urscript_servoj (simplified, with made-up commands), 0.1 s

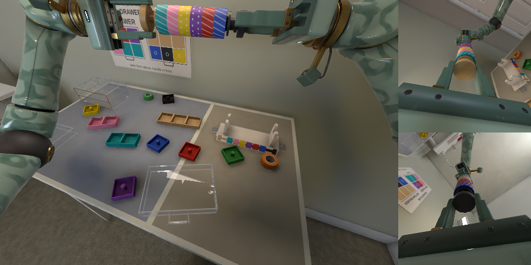R joints 91 30 -41 94 -72 61 146, 586 -17 339, 2 100 1, -93 2 36, 38. L joints 83 33 -16 84 -84 96 -149, 591 162 341, -2 -100 0, -18 1 -98, 41. Torso joints 138. Base. Head 8 45. Camera 247 12 389, 70 10 -70, 14 -99 0
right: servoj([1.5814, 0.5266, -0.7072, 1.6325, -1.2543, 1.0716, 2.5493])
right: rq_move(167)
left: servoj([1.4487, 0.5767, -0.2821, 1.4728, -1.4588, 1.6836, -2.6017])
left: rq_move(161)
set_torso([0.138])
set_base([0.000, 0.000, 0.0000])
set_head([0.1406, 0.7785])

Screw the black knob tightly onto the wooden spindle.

right: servoj([1.5802, 0.5288, -0.7079, 1.6387, -1.2599, 1.0605, 2.5582])
right: rq_move(187)
left: rq_move(101)
set_base([0.000, 0.000, 0.0002])
